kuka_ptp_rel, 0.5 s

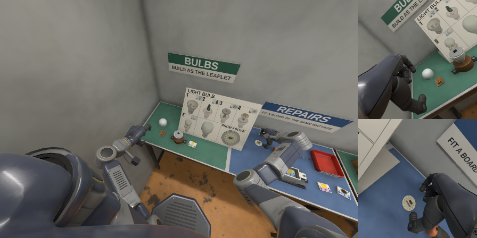R joints 8 35 38 64 6 -66 -48, 572 -409 41, 0 0 -100, 100 2 0, 35, tips 15 13 110, 15 81 110, 6 44 74, -10 40 66, -21 39 60. L joints 70 -22 -21 121 52 -73 -70, 398 259 139, 46 -11 -88, -86 21 -47, 37, tips 15 -11 113, 15 -82 114, 6 -43 74, -10 -40 66, -21 -39 60. Torso joints 651. Base. Camera 107 16 704, 61 14 -78, 22 -98 0

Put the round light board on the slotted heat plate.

R: PTP_REL {A1 1.26, A2 -0.20, A3 -0.13, A4 -6.41, A5 1.25, A6 5.71, A7 -2.48}
R: GRIP(35.2)
L: GRIP(37.5)
